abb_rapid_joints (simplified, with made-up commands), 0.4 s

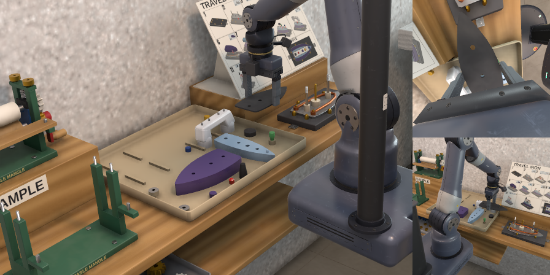R joints 8 22 100 0 57 77, 435 -55 124, 1 0 -100, -100 -8 -1, 83. Torso joints 512. Base. Camera -758 1189 850, 68 -59 -44, -68 -73 -8
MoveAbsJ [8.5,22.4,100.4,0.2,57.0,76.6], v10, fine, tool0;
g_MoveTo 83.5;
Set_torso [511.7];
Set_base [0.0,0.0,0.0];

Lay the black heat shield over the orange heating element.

MoveAbsJ [22.4,24.2,95.8,-0.5,60.1,63.0], v300, fine, tool0;
g_MoveTo 73.6;
Set_base [-0.1,0.0,0.0];
